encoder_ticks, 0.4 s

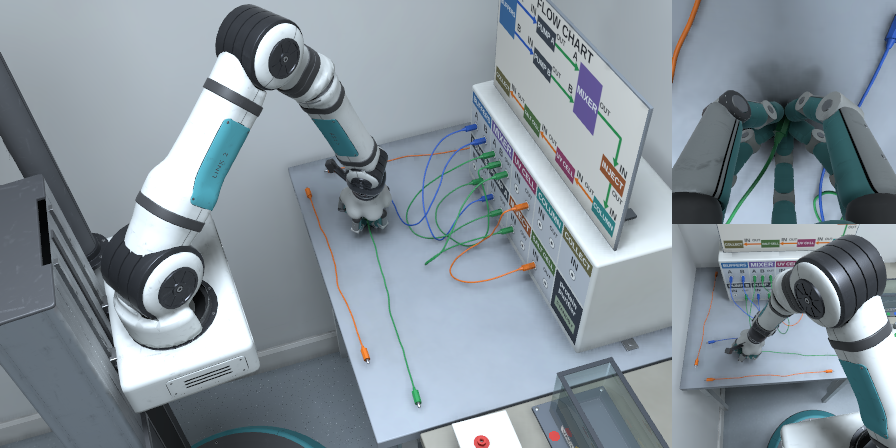R joints -28 44 114 67 19 -8, 485 310 17, 6 38 -92, 89 -45 -12, 11, tips 0 -14 144, 15 -5 145, 7 10 144, -8 11 144, -14 -5 144. Torso joints 714. Camera 163 -771 1170, 16 68 -72, 94 -33 -10
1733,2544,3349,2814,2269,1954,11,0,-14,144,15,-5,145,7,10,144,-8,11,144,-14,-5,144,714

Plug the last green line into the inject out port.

1769,2545,3379,3043,2325,1699,0,0,-13,143,12,-4,143,6,7,142,-7,10,142,-10,-3,142,714
